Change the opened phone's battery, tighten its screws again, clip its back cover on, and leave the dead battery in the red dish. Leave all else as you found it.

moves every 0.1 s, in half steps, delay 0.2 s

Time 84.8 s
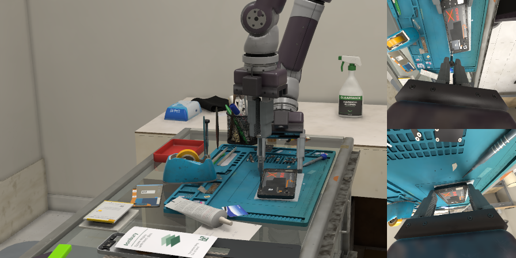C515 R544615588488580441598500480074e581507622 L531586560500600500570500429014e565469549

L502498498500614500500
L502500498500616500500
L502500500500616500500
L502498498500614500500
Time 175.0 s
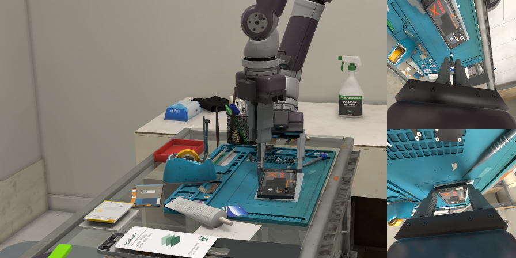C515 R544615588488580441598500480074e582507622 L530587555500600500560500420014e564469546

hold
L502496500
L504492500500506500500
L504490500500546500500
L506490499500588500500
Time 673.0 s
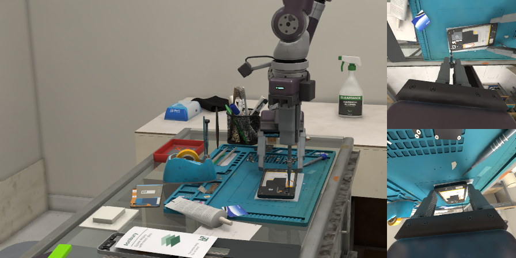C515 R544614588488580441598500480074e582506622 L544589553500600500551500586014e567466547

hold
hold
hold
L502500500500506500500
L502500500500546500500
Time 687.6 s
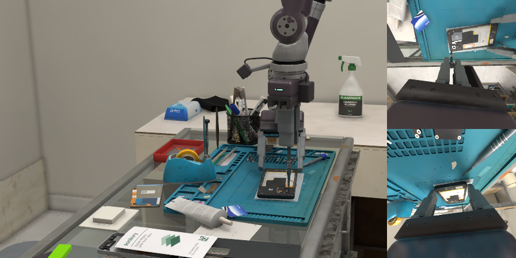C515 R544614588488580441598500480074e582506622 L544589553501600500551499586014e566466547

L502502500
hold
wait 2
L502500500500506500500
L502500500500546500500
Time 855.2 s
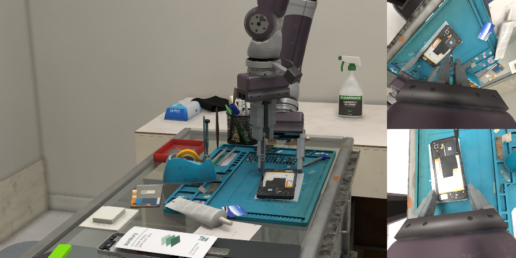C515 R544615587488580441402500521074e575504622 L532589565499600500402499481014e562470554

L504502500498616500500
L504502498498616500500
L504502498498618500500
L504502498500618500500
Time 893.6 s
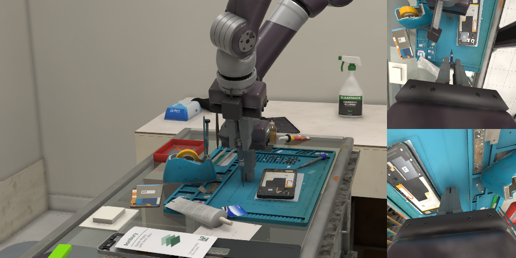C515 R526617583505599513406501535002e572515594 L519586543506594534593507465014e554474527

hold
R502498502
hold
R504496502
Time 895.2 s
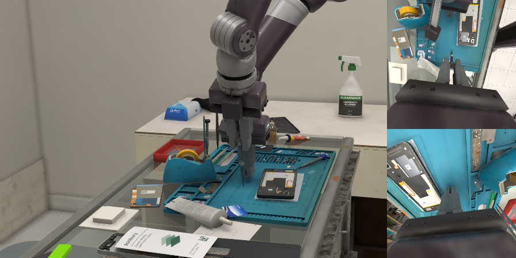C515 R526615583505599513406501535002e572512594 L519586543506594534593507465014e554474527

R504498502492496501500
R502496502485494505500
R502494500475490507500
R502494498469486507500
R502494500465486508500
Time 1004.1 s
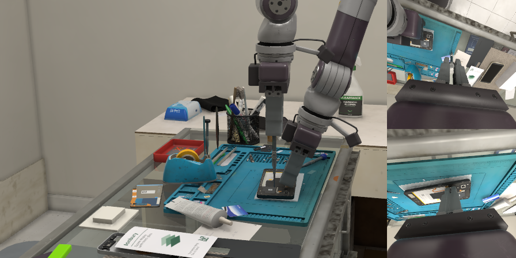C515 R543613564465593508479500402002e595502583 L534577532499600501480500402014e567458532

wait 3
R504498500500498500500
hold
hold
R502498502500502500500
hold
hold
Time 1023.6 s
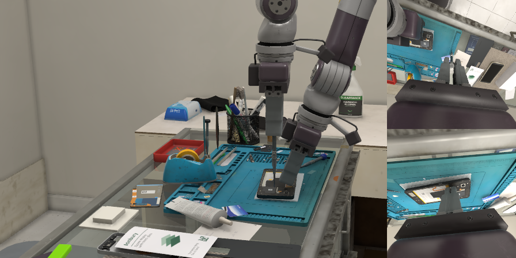C515 R543612564465593508479500402002e595502583 L534577532499600501480500402014e567458532

R504504502
R504502502
R502502502
hold
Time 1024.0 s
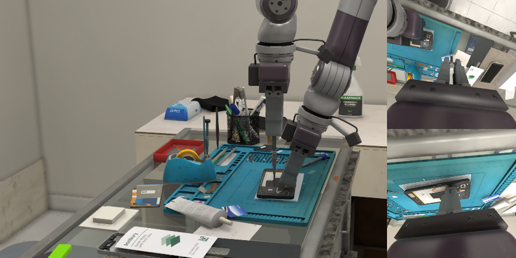C515 R543613564465593508479500402002e595503583 L534577532499600501480500402014e567458532

hold
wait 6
R504496500
R504492500
R504492500
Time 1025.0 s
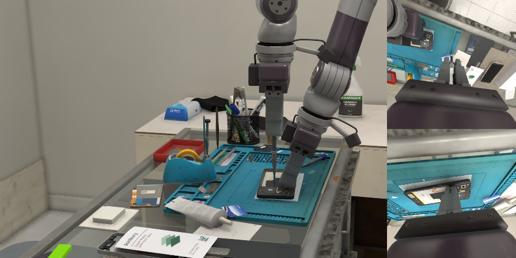C515 R543614564465593508479500402002e595503583 L534577532499600501480500402014e567458532

R502492502
hold
hold
R504500500
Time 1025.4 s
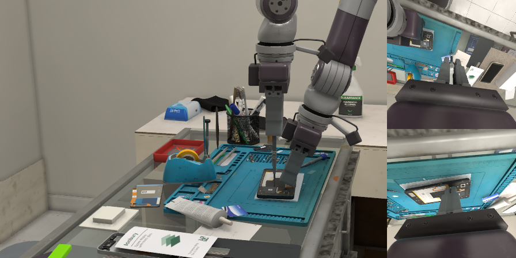C515 R543612564465593508479500402002e595502583 L534577532499600501480500402014e567458532

R504502500
R502504500
R502504502
hold
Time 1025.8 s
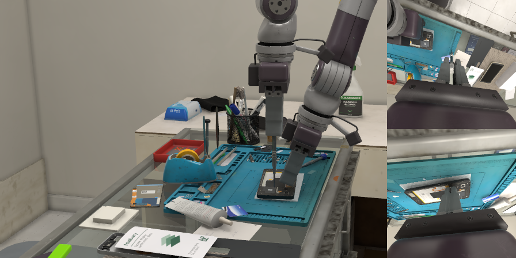C515 R544613564465593508479500402002e595502583 L534577532499600501480500402014e567458532

hold
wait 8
R504494500
R504492500
R502492500
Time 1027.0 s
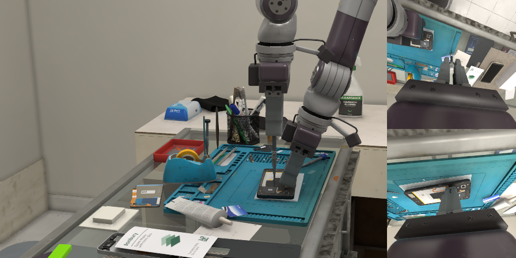C515 R543613564465593508479500402002e595502583 L534577532499600501480500402014e567458532

hold
R502498502
hold
R502502502
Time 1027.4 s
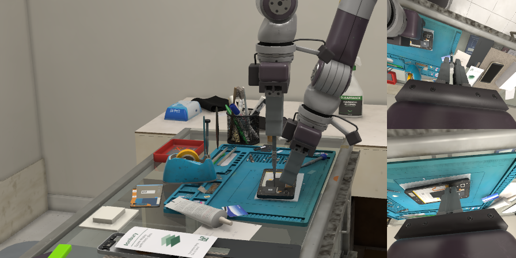C515 R544613564465593508479500402002e595502583 L534577532499600501480500402014e567458532

R502504500
R504504500
R504502500
hold
hold
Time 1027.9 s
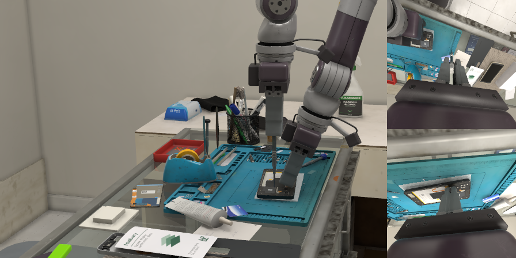C515 R544614564465593508479500402002e595503583 L534577532499600501480500402014e567458532

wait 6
R502496502
R502494502
R502492502
R504492502
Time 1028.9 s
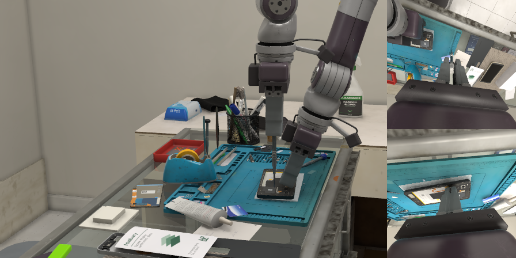C515 R543613564465593508479500402002e595503583 L534577532499600501480500402014e567458532

hold
hold
R502500500
R502502500
R502504500
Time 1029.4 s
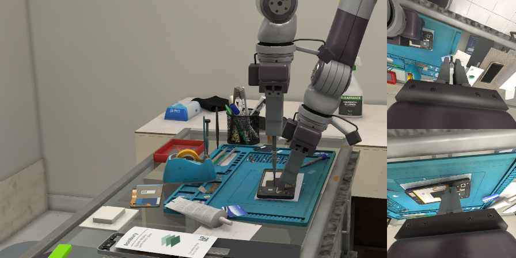C515 R544613564465593508479500402002e595502583 L534577532499600501480500402014e567458532

R502504502
hold
hold
hold
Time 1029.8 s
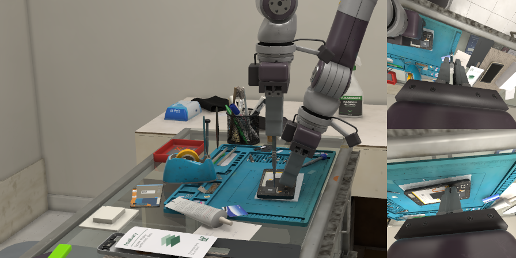C515 R543614564465593508479501402002e595503583 L534577532499600501480500402014e567458532

R504498500
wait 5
R502496502
R502494502
R502492500
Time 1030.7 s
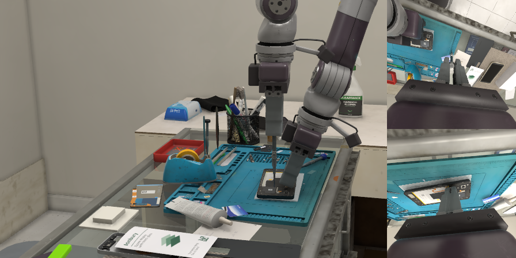C515 R544614564465593508479500402002e595503583 L534577532499600501480500402014e567458532

hold
R504496500
hold
hold
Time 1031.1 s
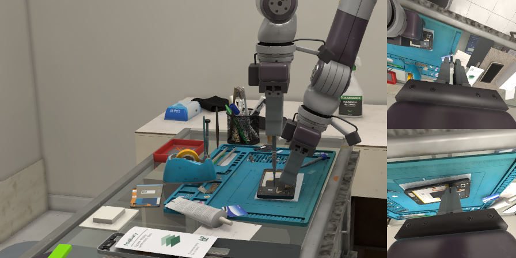C515 R543613564465593508479500402002e595502583 L534577532499600501480500402014e567458532

R502502502
R502504502
R502504502
hold
hold
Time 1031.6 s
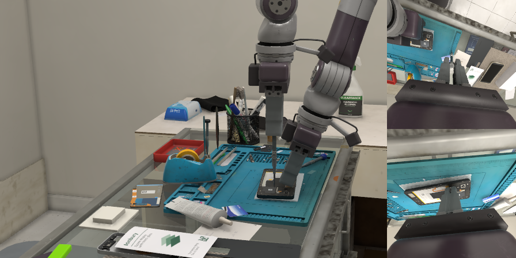C515 R543613564465593508479500402002e595503583 L534577532499600501480500402014e567458532

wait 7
R504496500
R504494500
R502494502
R502494502
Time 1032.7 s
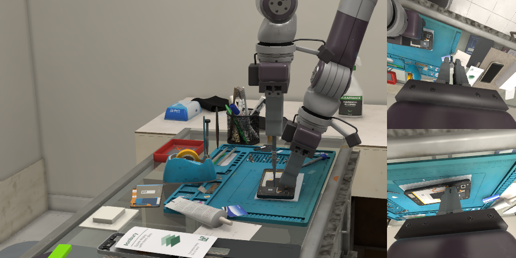C515 R544613564465593508479500402002e595502583 L534577532499600501480500402014e567458532

hold
hold
hold
R504502500
R504504500
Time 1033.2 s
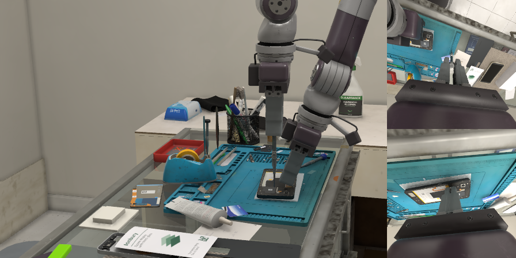C515 R543613564465593508479500402002e595502583 L534577532499600501480500402014e567458532

R502504502
hold
hold
hold
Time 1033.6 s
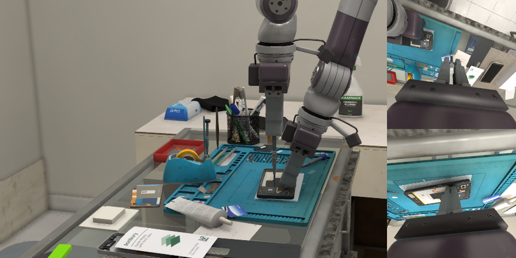C515 R543614564465593508479500402002e595503583 L534577532499600501480500402014e567458532

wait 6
R504496500
R504494500
R504492500
R502494502
R502496502
hold
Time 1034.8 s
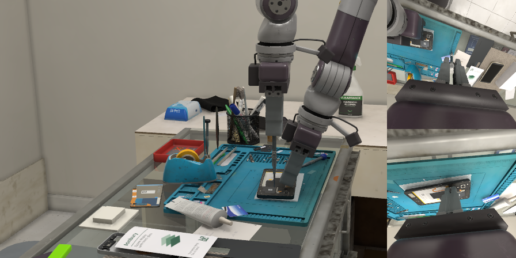C515 R544613564465593508479500402002e596502583 L534577532499600501480500402014e567458532

hold
R502502500
R502504500
R504504502
hold
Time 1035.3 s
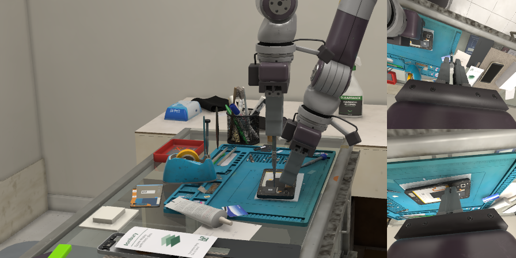C515 R543613564465593508479500402002e595503583 L534577532499600501480500402014e567458532

hold
R502498500
hold
hold
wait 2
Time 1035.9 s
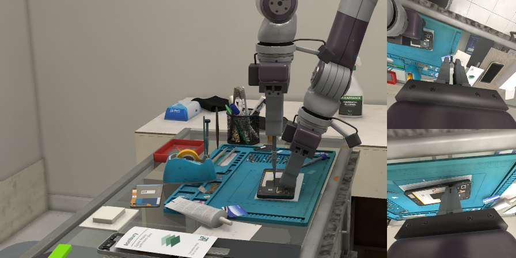C515 R544614564465593508479500402002e595503583 L534577532499600501480500402014e567458532

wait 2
R502496502
R502494500
R502492500
hold
R504494502
R504496502
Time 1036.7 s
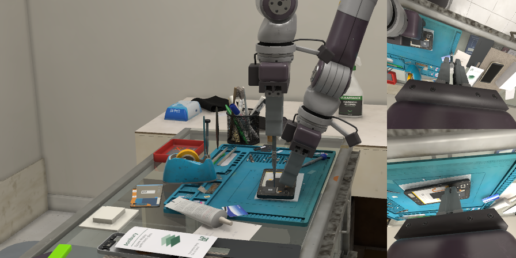C515 R543613564465593508479500402002e595502583 L534577532499600501480500402014e567458532

R502500502
R502504502
R502504500
R504504500
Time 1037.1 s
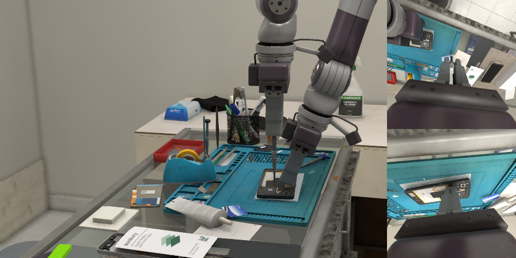C515 R543613564465593508479500402002e595502583 L534577532499600501480500402014e567458532

hold
hold
hold
hold
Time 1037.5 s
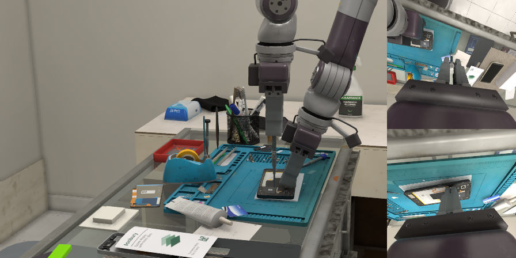C515 R544614564465593508479500402002e595503583 L534577532499600501480500402014e567458532

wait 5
R502496502
R502494502
R502492500
R502492500
hold
hold
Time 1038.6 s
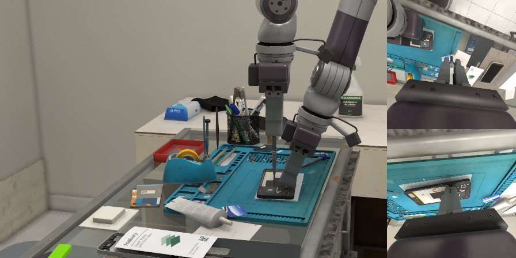C515 R543613564465593508479500402002e595502583 L534577532499600501480500402014e567458532

R504500502
R504502502
R504504500
R502504500
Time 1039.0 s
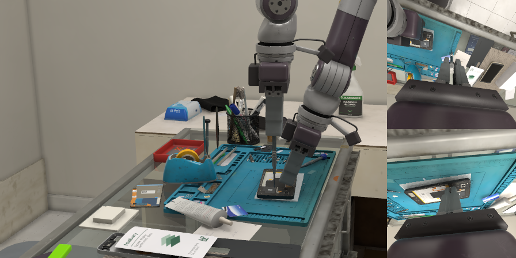C515 R543613564465593508479500402002e595502583 L534577532499600501480500402014e567458532

hold
R502500502
hold
hold
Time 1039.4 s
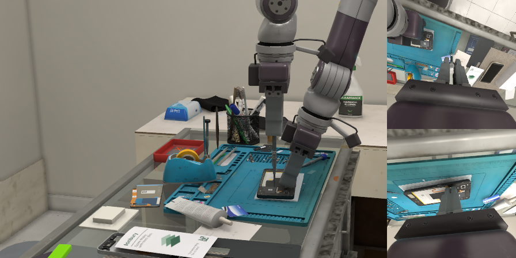C515 R543614564465593508479500402002e595503583 L534577532499600501480500402014e567458532

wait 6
R504500500
hold
hold
R502498502
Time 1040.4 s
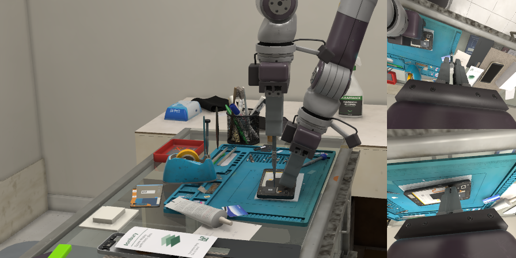C515 R544614564465593508479500402002e595503583 L534577532499600501480500402014e567458532

hold
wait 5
R502498500500500500510
hold
R504498502
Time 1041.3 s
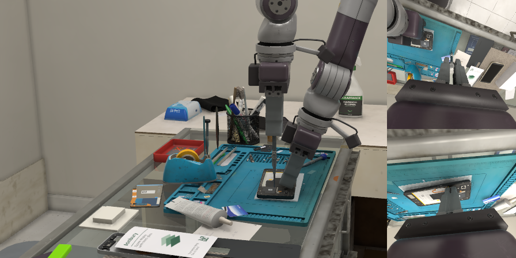C515 R543614564465593508479500402002e595503583 L534577532499600501480500402014e567458532

R504498502
hold
hold
hold
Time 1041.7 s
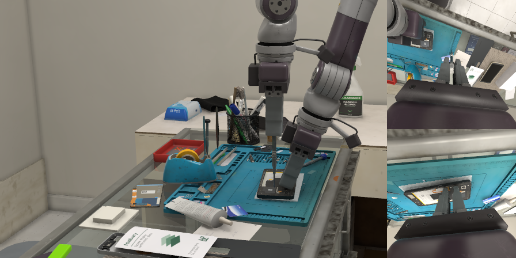C515 R543614564465593508479501402012e595503583 L534577532499600501480500402014e567458532

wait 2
R502496500
R502494500
R504492502
R504492502
R502490502
R502488500
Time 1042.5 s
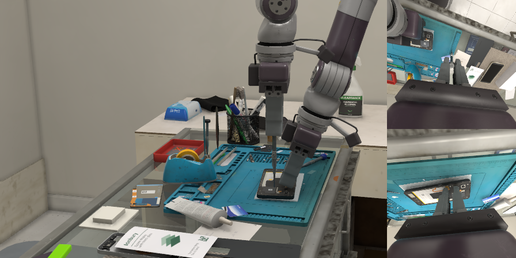C515 R544613564465593508479500402012e595502583 L534577532499600501480500402014e567458532

R502488500
R504492502
R504496502
hold
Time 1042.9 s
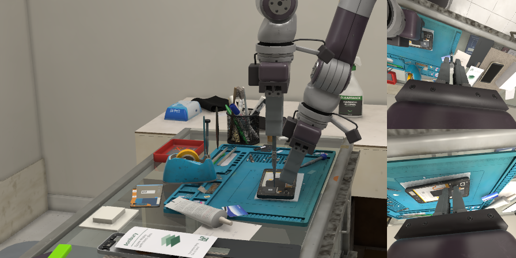C515 R543611564465593508479500402012e596501583 L534577532499600501480500402014e567458532

hold
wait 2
R502480504498502500500
R501464506494506499500
R502470504e511482513 L504498502e500502500
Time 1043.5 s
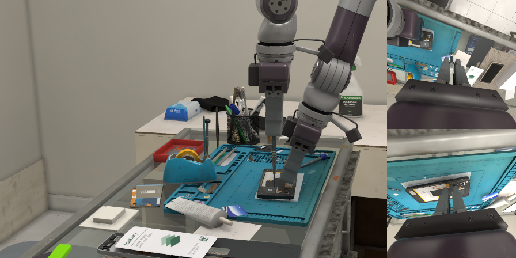C515 R544610564465593508478500402012e596500584 L534577532499600501480501402014e567458532

R504488502e515506512 Le498502500
Re517516512 Le498498500
R502496504494506499540 L502498500
R502494518478524496540e501492528
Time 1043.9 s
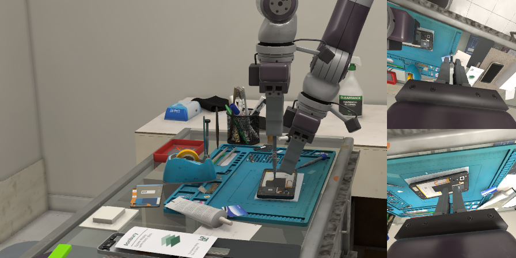C515 R544606564465594506476498403012e599498586 L534577532499600501480500402014e567458532

R503490532462542494540
R504490539457550489540
R504492537457550487525e472470539 Le500500498
R501494532463544486500e480482540
